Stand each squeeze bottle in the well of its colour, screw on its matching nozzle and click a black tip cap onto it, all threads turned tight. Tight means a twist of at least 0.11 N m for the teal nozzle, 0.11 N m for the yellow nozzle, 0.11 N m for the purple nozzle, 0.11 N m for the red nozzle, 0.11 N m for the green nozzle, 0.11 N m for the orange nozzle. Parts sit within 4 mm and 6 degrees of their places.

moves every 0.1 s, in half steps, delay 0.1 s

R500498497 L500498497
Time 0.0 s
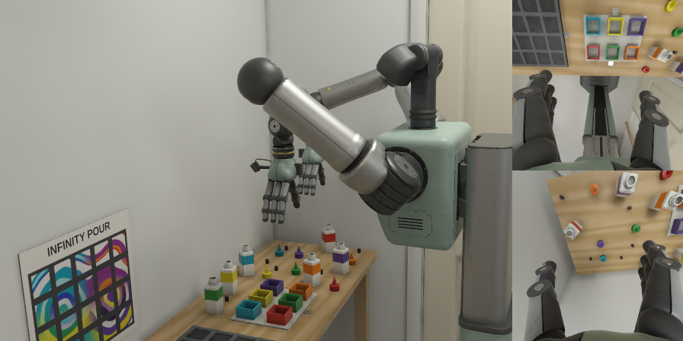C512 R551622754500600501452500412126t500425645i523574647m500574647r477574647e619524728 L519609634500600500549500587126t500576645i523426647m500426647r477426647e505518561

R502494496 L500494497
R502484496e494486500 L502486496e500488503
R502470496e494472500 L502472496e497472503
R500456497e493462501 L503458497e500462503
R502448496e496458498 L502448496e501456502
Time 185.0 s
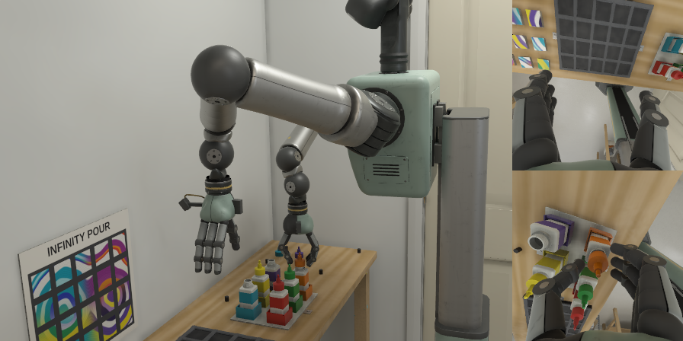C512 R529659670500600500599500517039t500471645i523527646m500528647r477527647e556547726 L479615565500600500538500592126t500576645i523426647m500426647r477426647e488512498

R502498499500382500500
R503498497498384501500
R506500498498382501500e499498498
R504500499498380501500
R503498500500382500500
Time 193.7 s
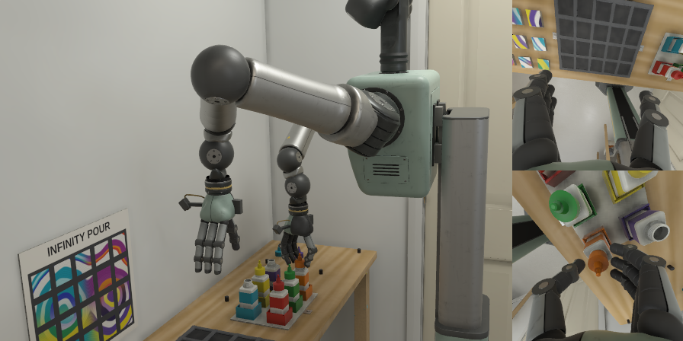C512 R530659670500600500434500575039t500471645i523527647m500528647r477527646e553543724 L479615565500600500538500592126t500576645i523426647m500426647r477426647e488511498

R502500499t500510500i500490500m500490500r500490500
Rt500504500i500495500m500495500r500496500
Rt500499500i500495500m500499500r500496500
R503498500500504500500t500502500i500500499m500497499r500501500
R503500500500532500500t500506498i500498499m500496498r500499499
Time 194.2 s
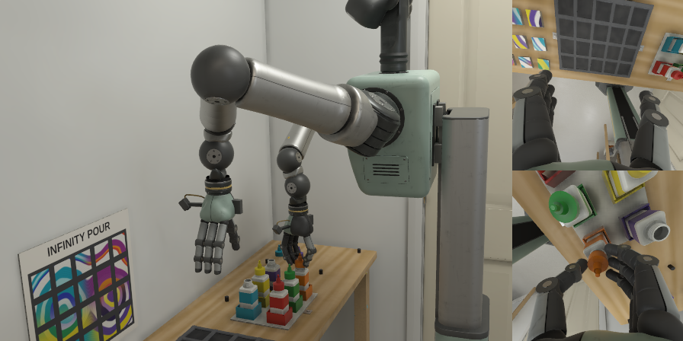C512 R530659670500600500435500576030t500476645i523518647m500523647r477519646e553543724 L479615565500600500538500592126t500576645i523426647m500426647r477426647e488511498

R502500499500564500500t500510497i500498499m500494498r500497499e504506505
R500500500500590500500i500497499
R500498500500608500500m500493499
R500498500500616500500m500492498
R500500500502616499500m500491498e504514502
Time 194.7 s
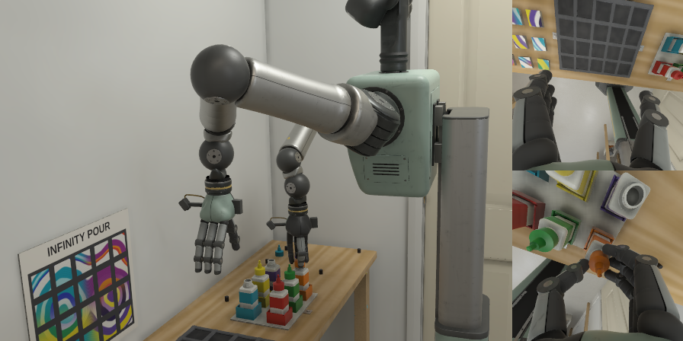C512 R529659670500600500514500599027t500479644i523516645m500524647r477517645e556547726 L479615565500600500538500592126t500576645i523426647m500426647r477426647e488511498

R500500500502618499500m500490498r500499500
R500498500503616500500
R501500502501618502500
R501500502500618500500e510512505
R501498502500616500500
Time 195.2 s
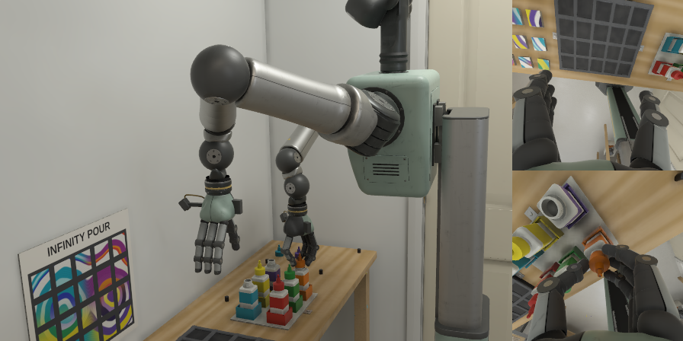C512 R529660670500600500595500532027t500479644i523515645m500524647r477516645e558551727 L479615565500600500538500592126t500576645i523426647m500426647r477426647e488511498

R501498502502616499500
R504500502500618500500
R504500502500618500500e510512502
R504498502502618499500
R503498500502616499500
